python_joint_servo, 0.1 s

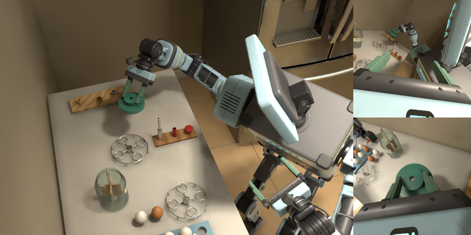R joints -24 61 102 114 -80 88 -8, 330 -598 237, 72 7 -69, 9 -100 -1, 54. L joints 95 12 -14 105 -60 86 0, 409 44 368, -40 -91 -7, -86 35 36, 110. Torso joints 305. Base. Camera 1109 263 1372, -52 -42 -74, -62 79 -1
right.servo_j([-0.418, 1.062, 1.781, 1.986, -1.397, 1.533, -0.143])
right.gripper.move(0.054)
left.servo_j([1.654, 0.210, -0.237, 1.836, -1.046, 1.492, -0.003])
left.gripper.move(0.110)
torso.move(0.305)
base.move(0.000, 0.000, 0.000)

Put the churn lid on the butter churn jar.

right.servo_j([-0.428, 1.214, 1.743, 1.922, -1.442, 1.479, -0.068])
right.gripper.move(0.044)
